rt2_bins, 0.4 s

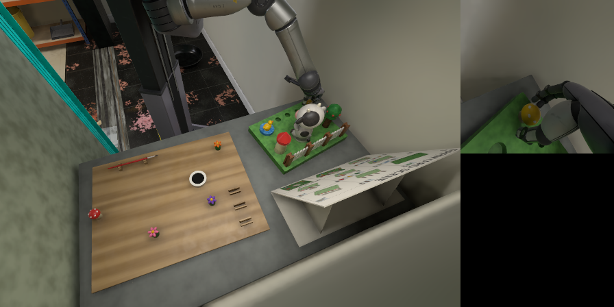R 601 -77 47, 1 1 -100, 68 73 1, 45, tips 13 10 105, 20 68 106, 6 68 105, -8 34 55. Base. Camera 387 -808 702, -9 53 -84, 98 19 1

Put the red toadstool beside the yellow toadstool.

0 107 107 161 128 128 106 109 128 127 128 128 128 128 128 129 128 128 128 128 128 128 128
